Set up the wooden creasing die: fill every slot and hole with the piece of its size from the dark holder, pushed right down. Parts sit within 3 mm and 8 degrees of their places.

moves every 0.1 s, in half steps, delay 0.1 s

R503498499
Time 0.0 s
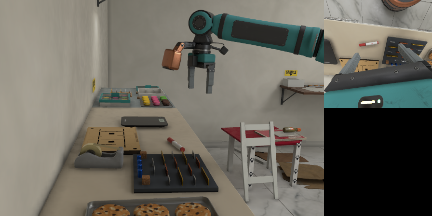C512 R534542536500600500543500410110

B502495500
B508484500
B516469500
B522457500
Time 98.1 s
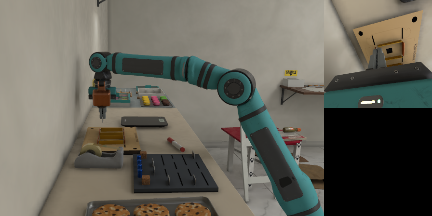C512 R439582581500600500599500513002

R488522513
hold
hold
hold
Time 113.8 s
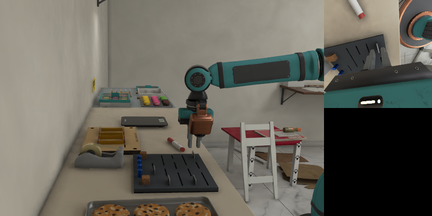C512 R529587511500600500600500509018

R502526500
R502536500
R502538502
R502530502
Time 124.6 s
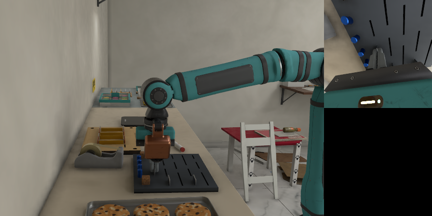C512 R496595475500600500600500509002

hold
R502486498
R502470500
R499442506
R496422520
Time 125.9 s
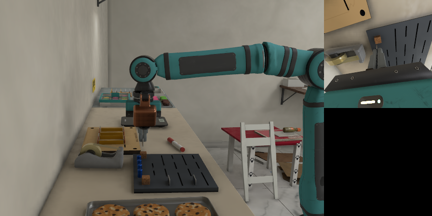C512 R485580505500600499599500511002

R448498649502498500500
R449498647
R449498647502498500500
R449500645
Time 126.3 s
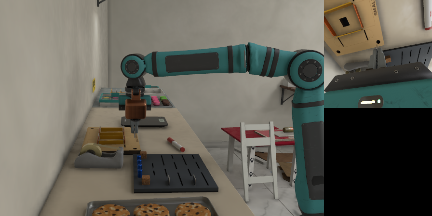C512 R476580527500600499599500512002

R449500643502498500500
R451504639
R457514620502496502500
R466524597
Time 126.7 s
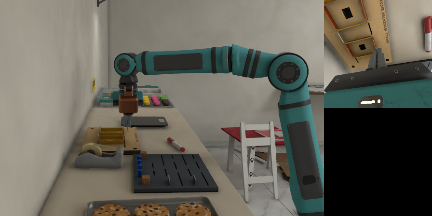C512 R468580550501600499599500512002

R480530562
R489528533
R498520512
hold
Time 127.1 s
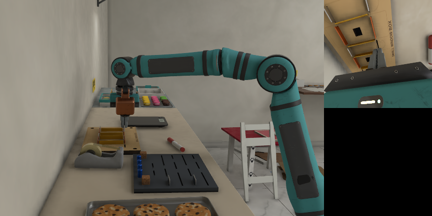C512 R465585560500600500599500514002

hold
hold
hold
R502506500
R502518500
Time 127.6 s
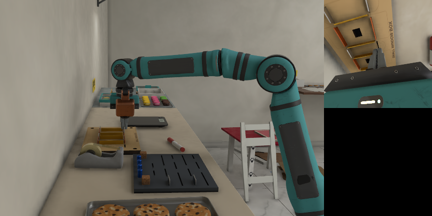C512 R464586560500600500599500514002

R502526500
R504530501
R504530499
R504530499
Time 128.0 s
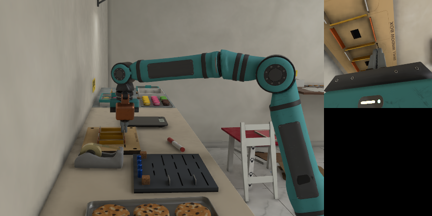C512 R464590560500600500599500514002

R502530498
R502528498
R502534498
R502538498
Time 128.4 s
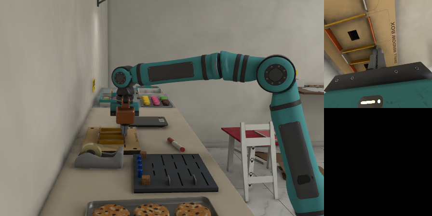C512 R464594560499600500599501514002

R502534498
R502526498
R502512498
R502496498
R502492498
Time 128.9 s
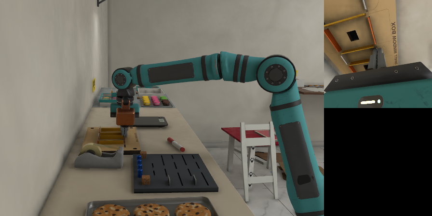C512 R464595560499600500599501514002

hold
hold
hold
R502492498500500500516
hold
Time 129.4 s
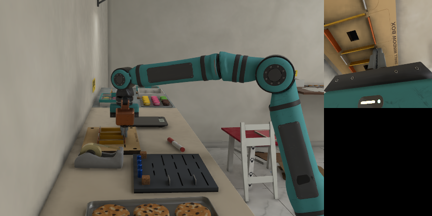C512 R464595560500600500599500514002

hold
hold
hold
R504486501
R504472499
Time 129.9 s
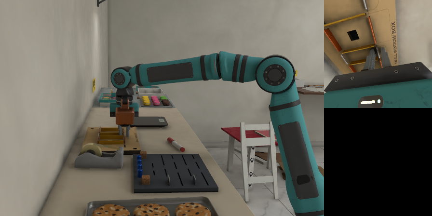C512 R464594560500600500599500514018

R508448489
R512430473
R526432441
R541448409500502500500
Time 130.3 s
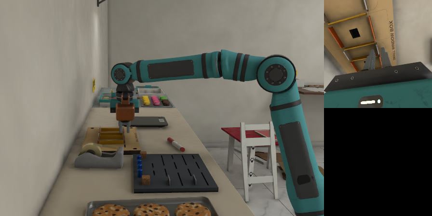C512 R465588559500600500599500514018

R553468382
R557484367
R559492363
R559496360498502500500
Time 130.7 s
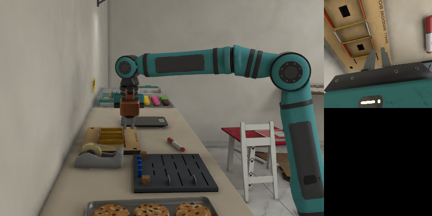C512 R471582543500600500599500513018

R560498361
R560498361498502500500
R560498360
R559498360500502502500
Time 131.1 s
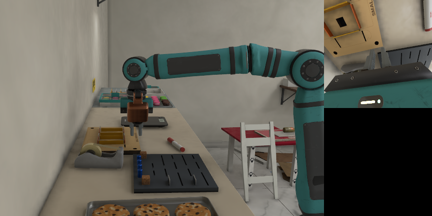C512 R480582522500600500599500512018

R559498360
R561496360
R560496362498502500500
R560496362
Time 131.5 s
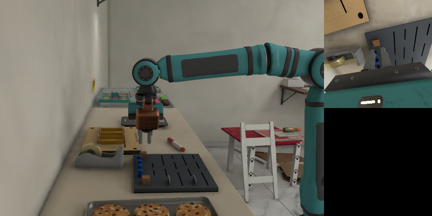C512 R489582501500600501599500511018

R560498362
R559498362498502500500
R559500363
R556502371
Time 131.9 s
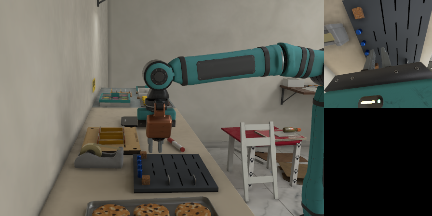C512 R498582479500600501599500510018

R547510388498502500500
R539518409
R526524440
R515524467
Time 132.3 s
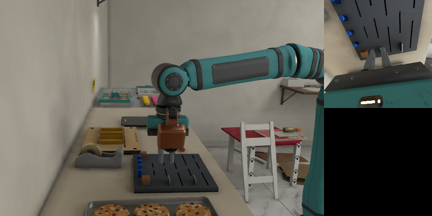C512 R505583461500600500600500509018

R507518487
R502510496
hold
hold
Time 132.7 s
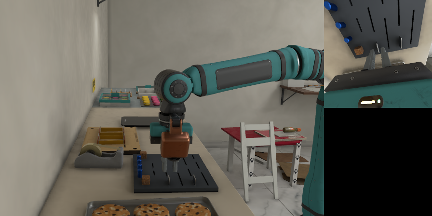C512 R507587457500600500600500509018

hold
R502512500
R502526500
R502536500
R502536500
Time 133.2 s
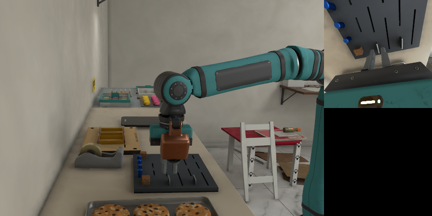C512 R507589457500600500600500509018

R502528502
R502518502
R502510502
R502502500
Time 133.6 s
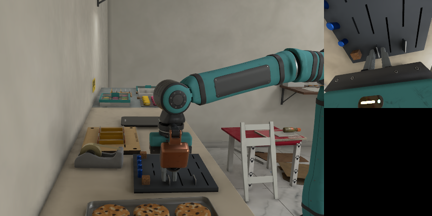C512 R507594457500600500600500509018

hold
R502498500500500500482
hold
hold
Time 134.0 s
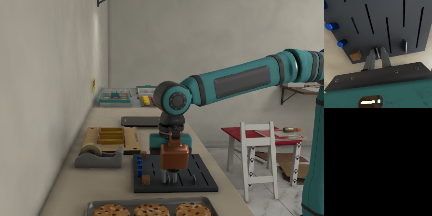C512 R507594457500600500600500509017

hold
R502496500
R502486500
R502472500
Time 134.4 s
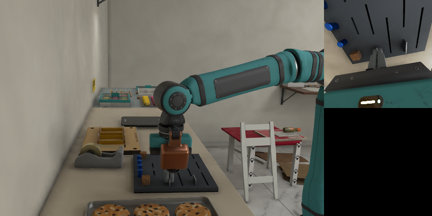C512 R507594457500600500600500509002

R500446500
R498420504
R486398517
R473388536
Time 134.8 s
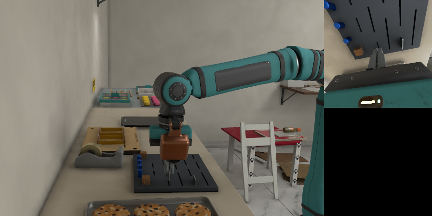C512 R507586457500600500600500509002

R450404562
R430430586502498500500
R414460602
R405478610
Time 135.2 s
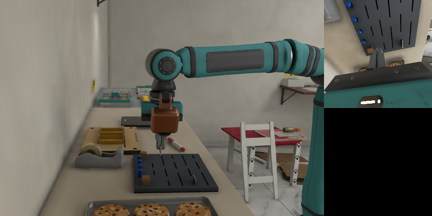C512 R499572466500600499600500510002

R404490613
R404496615500498500500
R404498615
R404498615
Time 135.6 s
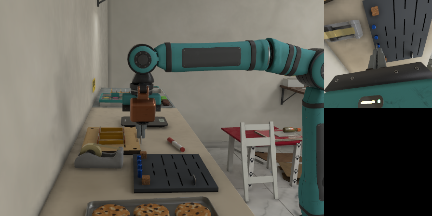C512 R484571483501600499599500511002

R403498614502498502500
R403498614
R405498612
R404498612502498500500
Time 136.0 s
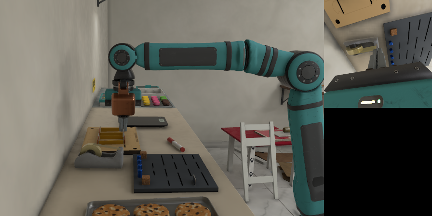C512 R468571501500600499599500512002

R404502612
R406508612
R411526604
R422544593500498502500
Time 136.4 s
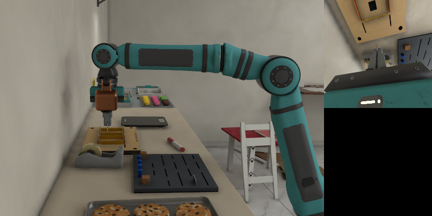C512 R453572518501600500599499512002

R443562569
R464568544
R483560522
R495544507
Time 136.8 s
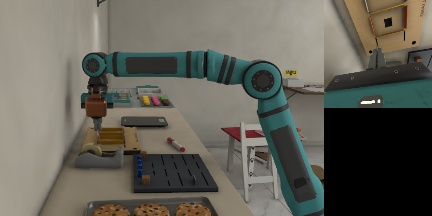C512 R444581529500600499599500513002

R500526502
hold
hold
hold
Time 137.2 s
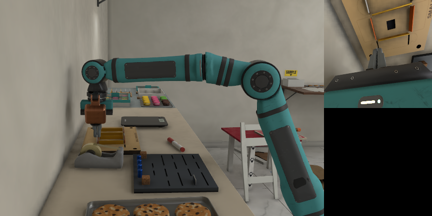C512 R443586530500600500599500513002

hold
R504506499
R504516499500498500500
R504524499
R502528498
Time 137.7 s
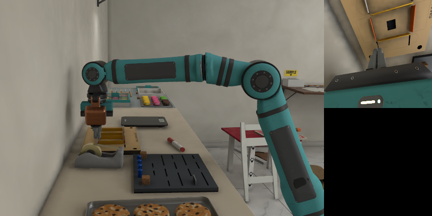C512 R443588530500600500599500514002

R502530498
R502530498
R502530500
R502530500
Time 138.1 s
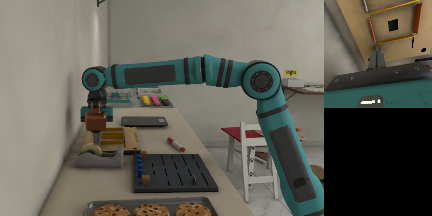C512 R443592530500600500599500514002

R502534500
R502538500
hold
R502528498
